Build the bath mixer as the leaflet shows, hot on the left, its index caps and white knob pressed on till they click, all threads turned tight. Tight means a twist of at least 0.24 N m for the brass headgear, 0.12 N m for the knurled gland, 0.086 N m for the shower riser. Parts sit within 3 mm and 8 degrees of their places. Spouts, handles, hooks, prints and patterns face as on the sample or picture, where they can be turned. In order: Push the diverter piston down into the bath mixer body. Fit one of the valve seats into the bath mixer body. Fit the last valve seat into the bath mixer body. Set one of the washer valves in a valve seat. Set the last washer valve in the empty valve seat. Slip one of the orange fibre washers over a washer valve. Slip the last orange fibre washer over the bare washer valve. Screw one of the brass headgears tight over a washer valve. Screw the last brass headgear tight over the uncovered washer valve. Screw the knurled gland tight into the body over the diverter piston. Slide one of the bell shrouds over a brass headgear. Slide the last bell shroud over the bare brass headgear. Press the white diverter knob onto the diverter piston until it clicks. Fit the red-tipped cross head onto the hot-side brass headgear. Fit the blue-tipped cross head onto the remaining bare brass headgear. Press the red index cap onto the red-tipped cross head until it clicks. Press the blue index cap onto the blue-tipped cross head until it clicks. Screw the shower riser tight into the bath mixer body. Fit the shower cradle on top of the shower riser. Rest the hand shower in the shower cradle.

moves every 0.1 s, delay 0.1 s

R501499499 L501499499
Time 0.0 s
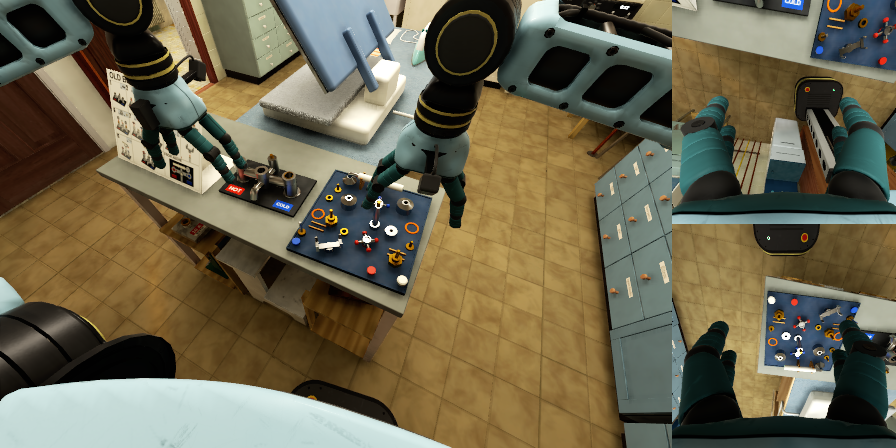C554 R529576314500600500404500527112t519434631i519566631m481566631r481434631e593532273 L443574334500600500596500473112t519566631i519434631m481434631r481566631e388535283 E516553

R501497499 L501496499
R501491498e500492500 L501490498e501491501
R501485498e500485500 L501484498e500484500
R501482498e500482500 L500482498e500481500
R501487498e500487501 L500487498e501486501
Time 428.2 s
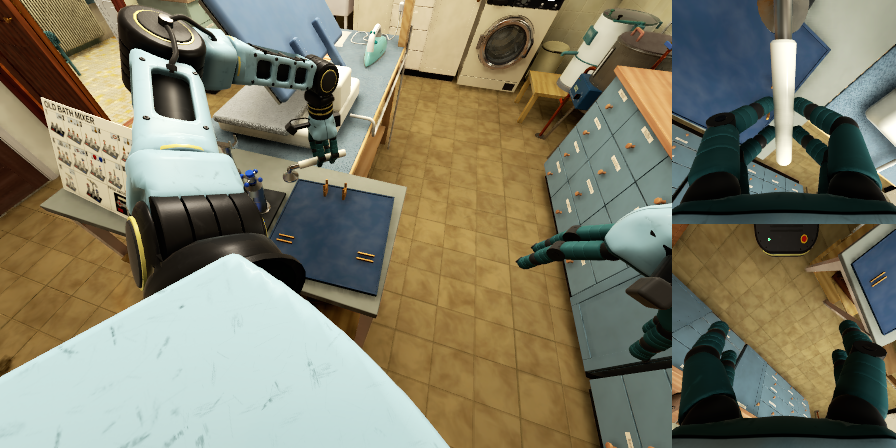C554 R576576278500600500441500580112t519434631i519566631m481566631r481434631e601531206 L487619396501600501450500586015t518515631i519484631m481484631r481516631e439538339 E554553

L443469508499444501500e486474485
L440469506500443502500e489470484
L437470505500442502500e491472484
L436471503500442501500e493474485
L435472501499441501500e494477485
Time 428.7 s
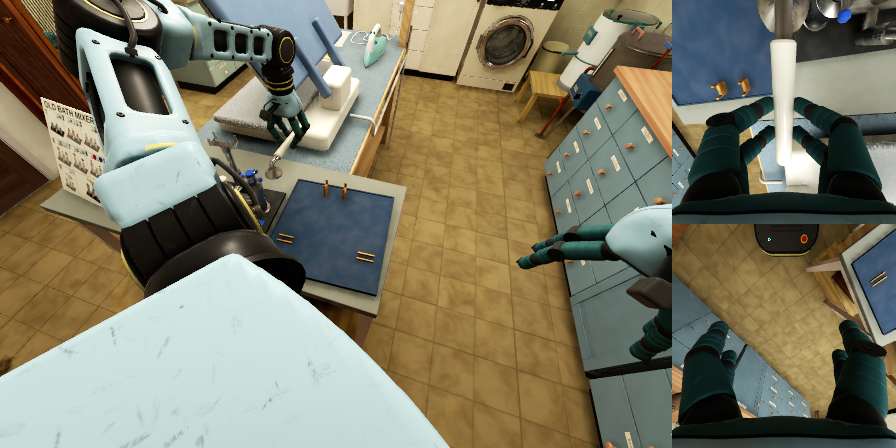C554 R576576278500600500441500580112t519434631i519566631m481566631r481434631e601531206 L463608400500600501403500523015t518515631i519484631m481484631r481516631e434527332 E554553

L435472499499441501500e495480486
L436473496499441501500e496483487
L437475494500441501500e496485488
L440477492500442501500e497488489
L443480491500445501500e494493491
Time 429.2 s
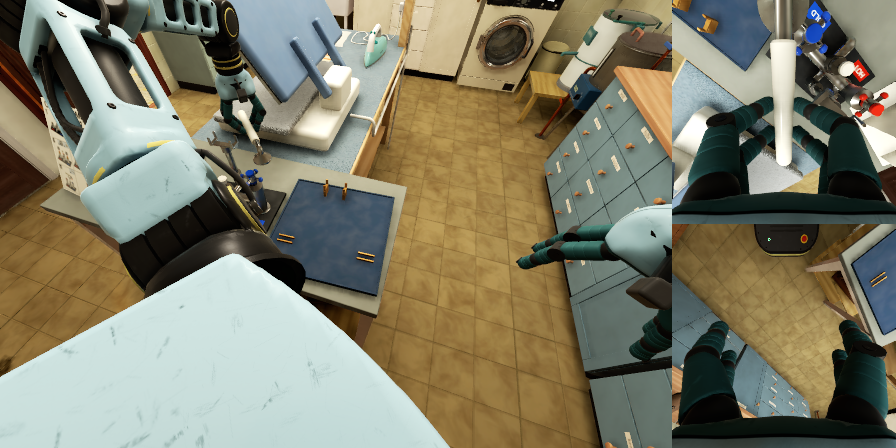C554 R576576278500600500441500580112t519434631i519566631m481566631r481434631e601531206 L437598400500600500419500441015t518515631i519484631m481484631r481516631e431519325 E554553

L452486490500451501500e492499492
L461492490500459501500
L472499492500470501500
L482503494500480500500
L490503496500489500500
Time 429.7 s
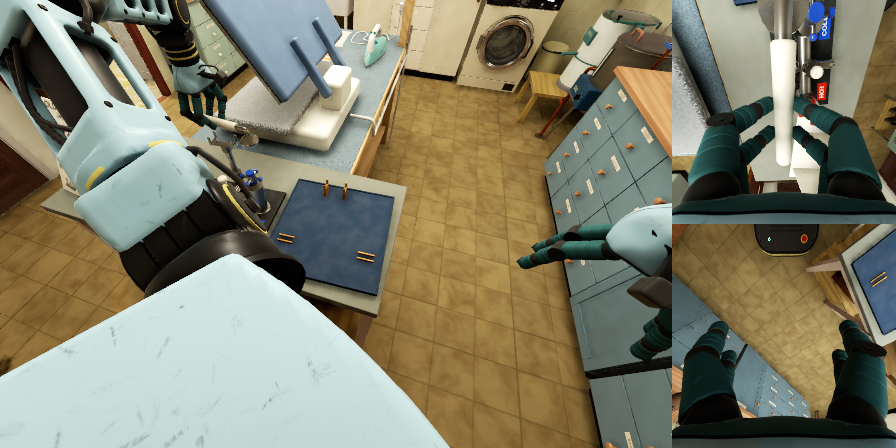C554 R576576278500600500441500580112t519434631i519566631m481566631r481434631e601531206 L419594397500600500469500405015t518515631i519484631m481484631r481516631e429518323 E554553

hold
hold
hold
hold
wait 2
L501507497500501499500
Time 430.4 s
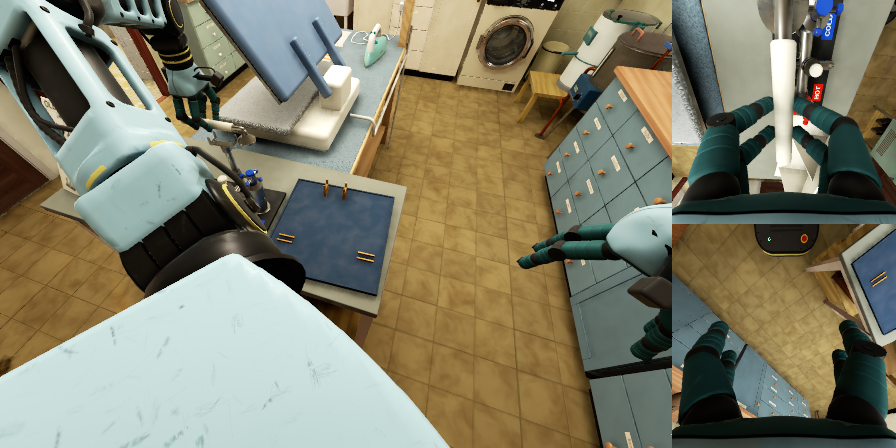C554 R576576278500600500441500580112t519434631i519566631m481566631r481434631e601531206 L418595396499600500476500403015t518515631i519484631m481484631r481516631e429518323 E554553

L502516496
L501521497
L501521498500501500500
L500516498
L500511498500501500500
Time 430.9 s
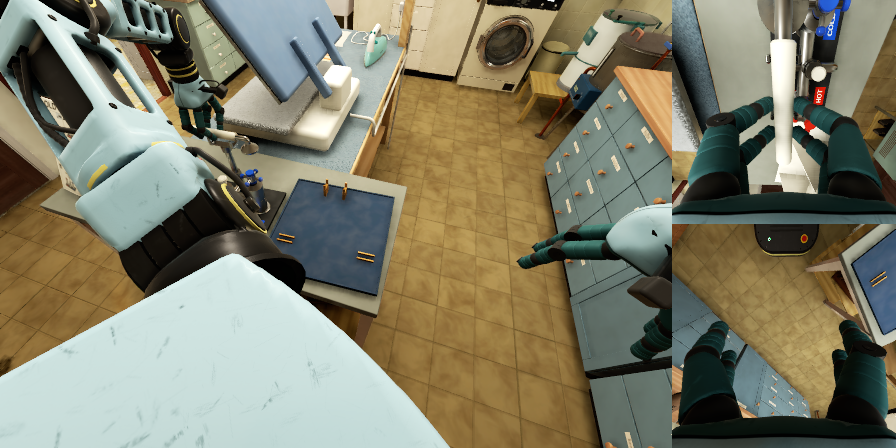C554 R576576278500600500441500580112t519434631i519566631m481566631r481434631e601531206 L418603396499600500474500403015t518515631i519484631m481484631r481516631e428521324 E554553

L500505498
L500501498
L500499498
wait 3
L500500498t500491497i500515494m500514495r500486494
Lt500497499i500505498m500505498r500495498
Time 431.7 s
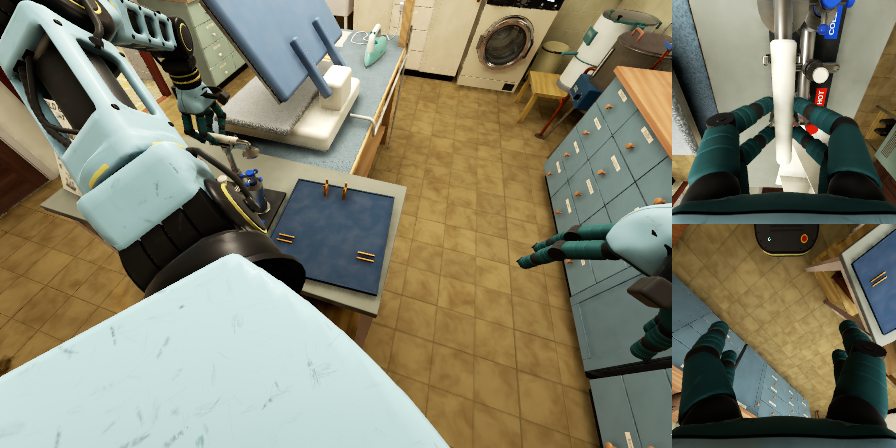C554 R576576278500600500441500580112t519434631i519566631m481566631r481434631e601531206 L418605396500600500474499404015t518515631i519484631m481484631r481516631e428522325 E554553

L500499498t500501500i500499500m500499500r500501500
Lt500503500i500497500m500497500r500503500
Lt500505500i500495500m500495500r500505500
Lt500511500i500490500m500489500r500511500
Lm500491500r500509500
Lt500506500i500495500m500494500r500506500
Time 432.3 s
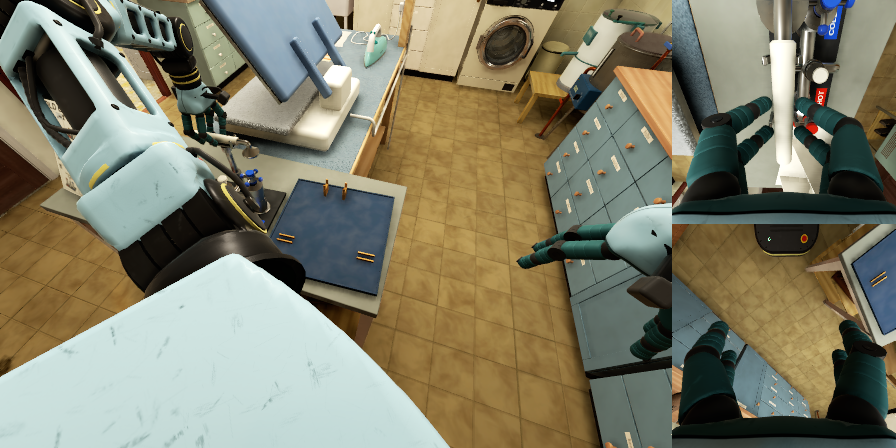C554 R576576278500600500441500580112t519434631i519566631m481566631r481434631e601531206 L418605396500600500474499404031t518524631i519476631m481476631r481523631e428522325 E554553

hold
hold
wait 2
L500492499t500512500i500488500m500488500r500512500
L501484498t500521500i500479500m500479500r500521500
L503475497
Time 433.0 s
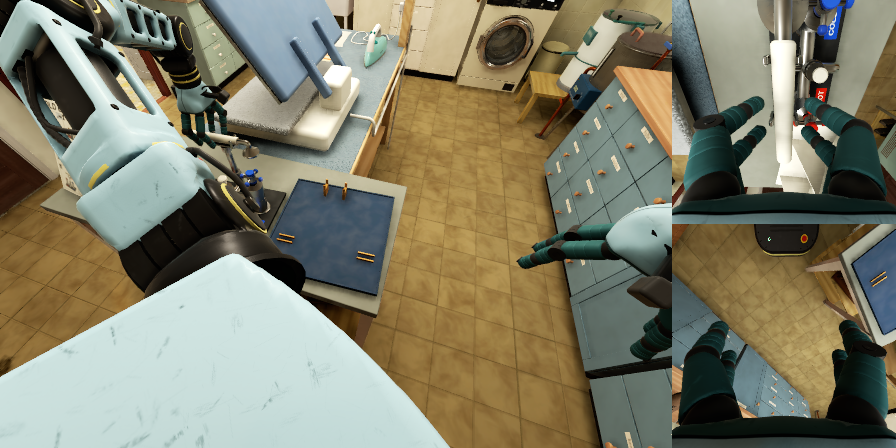C554 R576576278500600500441500580112t519434631i519566631m481566631r481434631e601531206 L418603396500600500474500404056t518537631i519465632m481465631r481535631e428522324 E554553

L509471493
L522473487
L536478481
L547484476e500479482
L553487473e497484482
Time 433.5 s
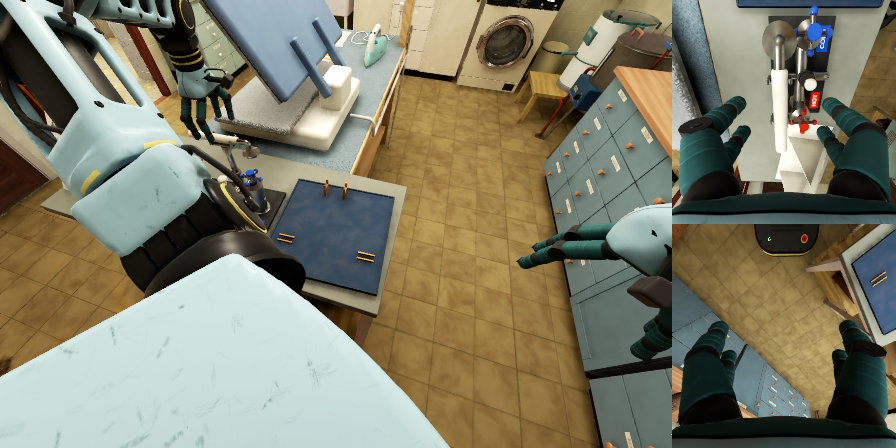C554 R576576278500600500441500580112t519434631i519566631m481566631r481434631e601531206 L426594392499600500474500404079t518548631i519452631m481452631r481548631e428515320 E554553

L556489472e496488483
L556491471e495493486
L557493471e494497490
L557493471e492503494
L556494472e496503498
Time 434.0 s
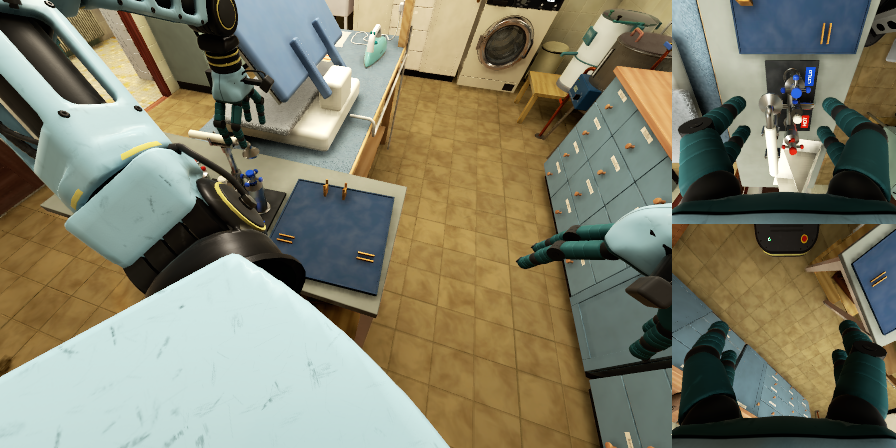C554 R576576278500600500441500580112t519434631i519566631m481566631r481434631e601532206 L452590380499600500474500403080t518548631i519452631m481452631r481548631e426510312 E554553

L553495473e501500501
L547498476e503500504
L540499479e500506507
L531502483e498509508
L523503488
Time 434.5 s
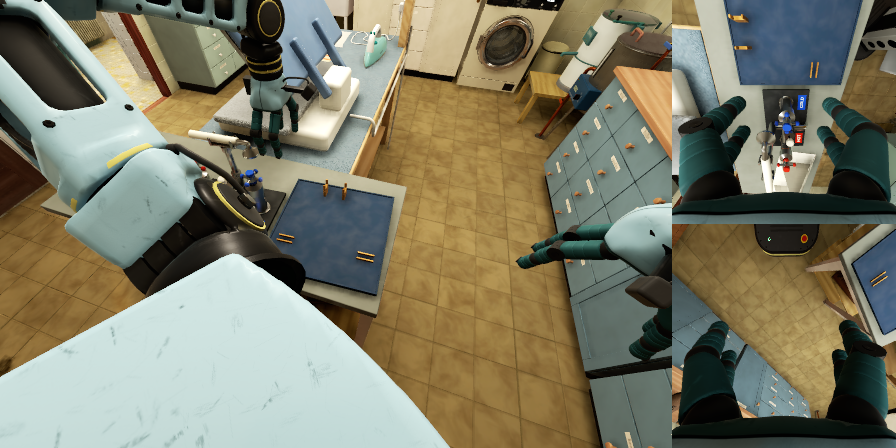C554 R576576278500600500441500580112t519434631i519566631m481566631r481434631e601531206 L471589371499600500474500403080t518548631i519452631m481452631r481548631e426510313 E554553

L513502492
hold
hold
hold
hold
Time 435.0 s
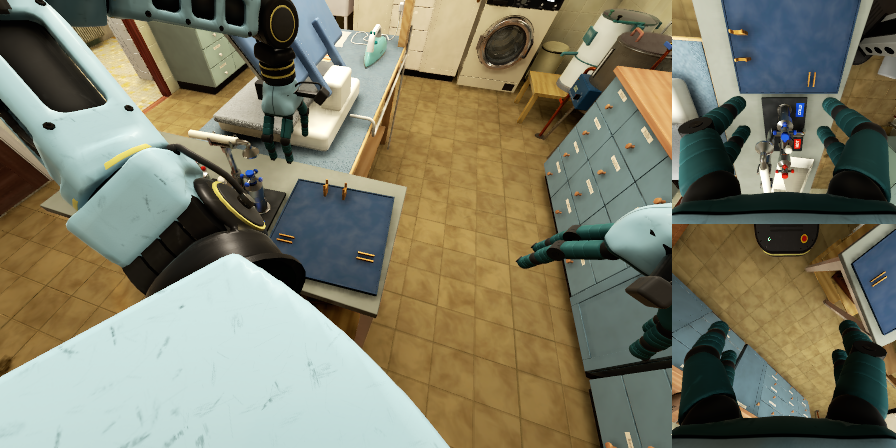C554 R576576278500600500441500580112t519434631i519566631m481566631r481434631e601531206 L474590369500600500474500403080t518548631i519452631m481452631r481548631e426511314 E554553

hold
hold
hold
hold
hold
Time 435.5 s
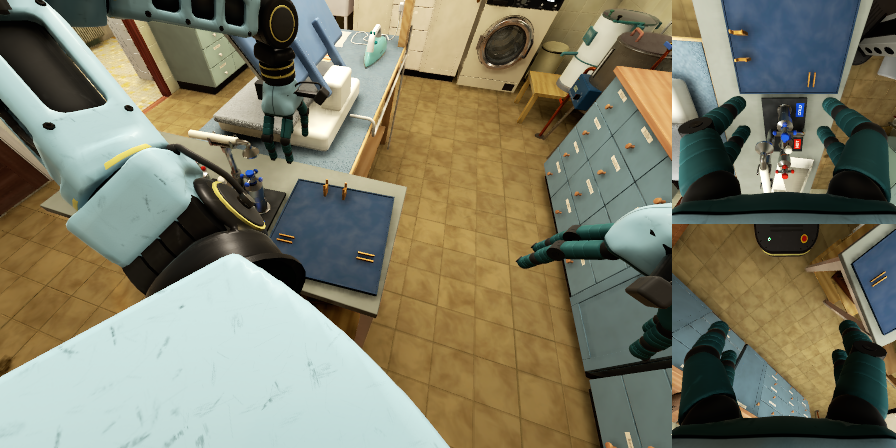C554 R576576278500600500441500580112t519434631i519566631m481566631r481434631e601531206 L474590369500600500474500404080t518548631i519452631m481452631r481548631e426511314 E554553

hold
hold
hold
hold
hold
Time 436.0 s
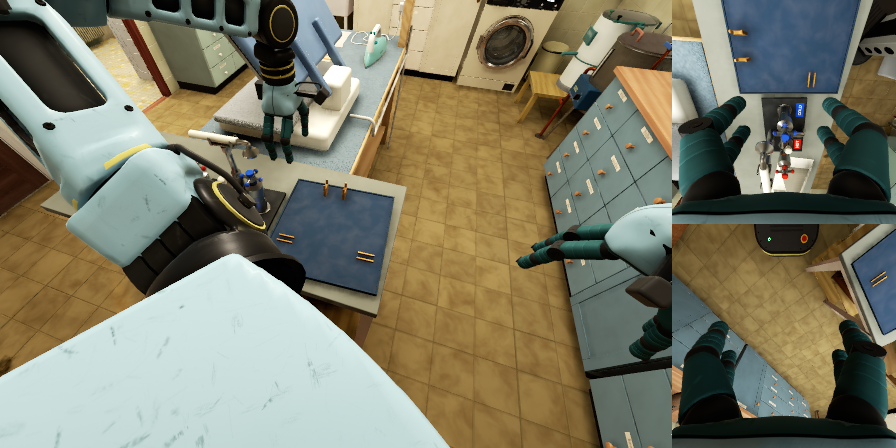C554 R576576278500600500441500580112t519434631i519566631m481566631r481434631e601531206 L474590369500600500474500404080t518548631i519452631m481452631r481548631e426511314 E554553

done
